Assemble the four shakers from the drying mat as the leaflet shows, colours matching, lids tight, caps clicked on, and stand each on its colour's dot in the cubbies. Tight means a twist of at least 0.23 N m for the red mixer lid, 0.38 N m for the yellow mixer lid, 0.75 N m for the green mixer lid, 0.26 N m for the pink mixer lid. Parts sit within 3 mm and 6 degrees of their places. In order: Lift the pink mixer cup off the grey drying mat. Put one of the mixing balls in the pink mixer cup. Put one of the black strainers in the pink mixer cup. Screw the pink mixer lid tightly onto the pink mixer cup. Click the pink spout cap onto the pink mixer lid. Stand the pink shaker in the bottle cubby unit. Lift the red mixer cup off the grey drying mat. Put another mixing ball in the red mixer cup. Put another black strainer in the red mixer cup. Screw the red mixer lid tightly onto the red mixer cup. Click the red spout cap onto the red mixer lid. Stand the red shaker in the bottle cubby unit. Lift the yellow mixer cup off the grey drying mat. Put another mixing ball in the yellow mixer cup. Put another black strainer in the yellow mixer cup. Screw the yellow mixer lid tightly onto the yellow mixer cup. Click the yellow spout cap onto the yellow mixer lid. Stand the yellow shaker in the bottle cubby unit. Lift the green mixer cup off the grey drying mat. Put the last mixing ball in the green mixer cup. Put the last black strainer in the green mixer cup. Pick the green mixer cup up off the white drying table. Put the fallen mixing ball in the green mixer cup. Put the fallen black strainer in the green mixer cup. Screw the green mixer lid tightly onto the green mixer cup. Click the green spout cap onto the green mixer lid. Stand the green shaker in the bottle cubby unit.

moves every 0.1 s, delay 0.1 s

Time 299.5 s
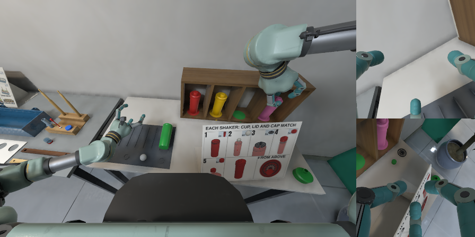C548 R589565340570571511515501401030t500477646i520511647m480511647e603505298 L435613364526512596597496474098t500557646i549472647m451472646e363587267 E500548

B501495555
B501496547
B500497538
B500498528
B500498518
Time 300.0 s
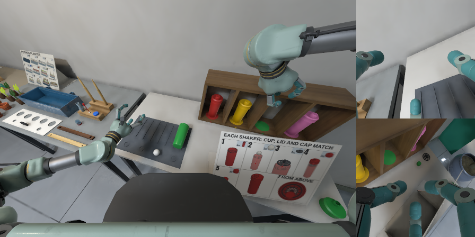C548 R589565340570571511515501401030t500477647i520511647m480511647e604505296 L435613364526512596597496474098t500557646i549472647m451472646e363587269 E500548

hold
hold
hold
hold
hold
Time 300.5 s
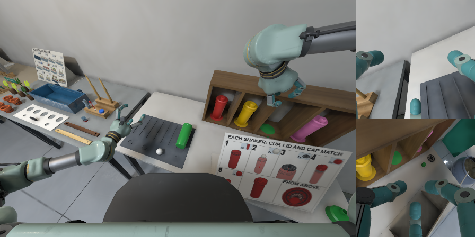C548 R589565340570571511515501401030t500477646i520511647m480511647e605505295 L435613364526512596597496474098t500557646i549472647m451472646e363587270 E500548

hold
L503498499500501500500
L509498500501503499500
L518496501501506498500
L529495502502509497500
L541492502502514496500e511505519
L553491501502518495500e515505525
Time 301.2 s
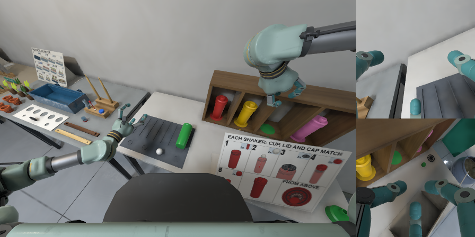C548 R589565340570571511515501401030t500477647i520511647m480511647e605505295 L441612365532510594595494468098t500557646i549472647m451472646e365589273 E500548

L564489499502522494500e518504530
L575488495502526494500e522505534
L583488490502530495500e526505537
L589488484501534497500e529502541
L592490476500537499500e532498544
